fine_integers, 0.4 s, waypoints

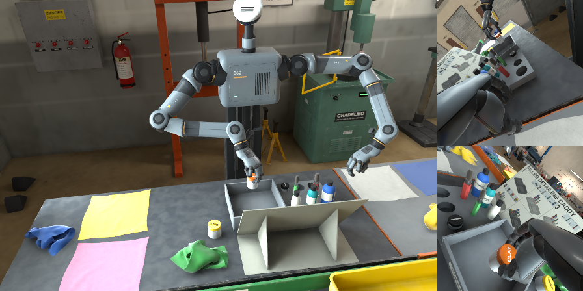R 409 -51 968, 1 -1 -100, 89 46 0, 37, tips 17 16 123, 26 71 125, 6 69 125, -14 43 56. L 408 430 942, 1 1 -100, -18 98 0, 44, tips 17 -16 124, 26 -77 125, 6 -77 124, -13 -41 66. Base. Camera 1511 -302 1782, -86 8 -50, 12 99 -4
40935,-5058,96812,16297,26751,-55,3717,1736,1637,12343,2573,7120,12476,560,6887,12450,-1358,4304,5606,40809,42991,94198,-2875,31186,67,4408,1654,-1632,12371,2627,-7683,12453,560,-7699,12424,-1316,-4074,6630,0,0,0

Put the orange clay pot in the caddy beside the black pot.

36833,9348,96554,14129,27965,-87,2281,2025,4392,11655,2476,5646,12163,560,5650,12039,-1339,4314,5608,40810,42996,94195,-2876,31185,58,4399,1639,-1596,12370,2656,-7632,12453,560,-7704,12420,-1337,-4083,6581,5,1,-2
